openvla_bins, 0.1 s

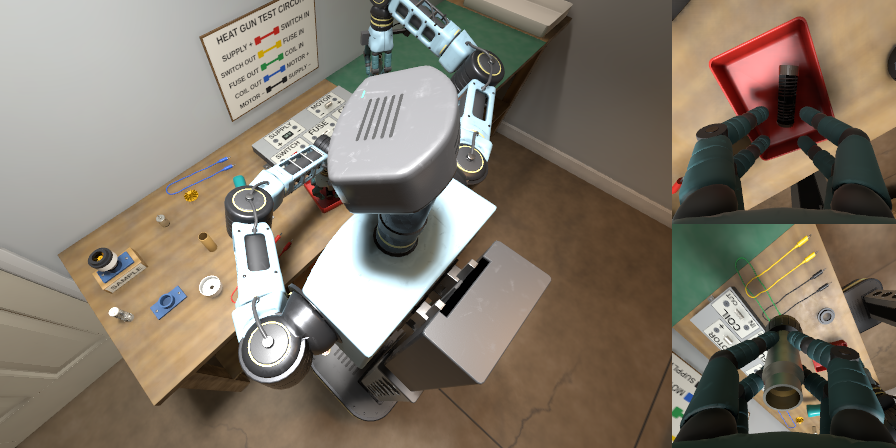R 119 -455 927, 1 49 87, 23 85 -48, 7, tips 19 -12 129, 19 11 129, -19 11 129, -19 -12 130. L -24 -109 1022, -1 38 93, 99 -13 7, 31, tips 19 24 131, 19 -24 131, -19 -24 131, -19 24 131. Base. Camera 887, -1 -49 -87

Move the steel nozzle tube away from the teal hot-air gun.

128 128 128 128 128 128 0 128 128 128 128 128 128 128 128 128 128 128 128 126 120 111 127 124 116 75 128 128 128 128 128 128 128 128 128 128 128 128 128 128 128
